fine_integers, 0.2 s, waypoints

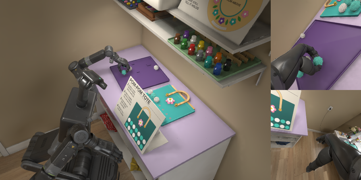R 318 -345 1044, 0 0 -100, 100 0 0, 96, tips 15 -12 123, 21 106 124, 4 106 125, -13 107 122, -28 104 102. L 294 561 855, 0 0 -100, -99 -12 0, 28, tips 15 -26 124, 24 -69 125, 6 -69 125, -9 -41 57, -21 -41 52. Base. Camera 514 -955 2060, -6 73 -68, 100 6 -3
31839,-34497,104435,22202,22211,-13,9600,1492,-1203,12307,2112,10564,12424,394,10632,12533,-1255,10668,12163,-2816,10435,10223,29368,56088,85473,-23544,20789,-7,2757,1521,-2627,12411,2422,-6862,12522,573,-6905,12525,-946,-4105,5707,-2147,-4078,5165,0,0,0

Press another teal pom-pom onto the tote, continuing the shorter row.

31859,-34495,104409,22202,22212,-8,9600,1492,-1200,12307,2113,10562,12425,393,10631,12533,-1256,10666,12164,-2816,10434,10224,31162,54446,88672,-23552,20796,-14,1245,1825,-5545,11310,2196,-5177,12031,554,-5403,11924,-999,-4155,5669,-2141,-4162,5101,9,-6,0
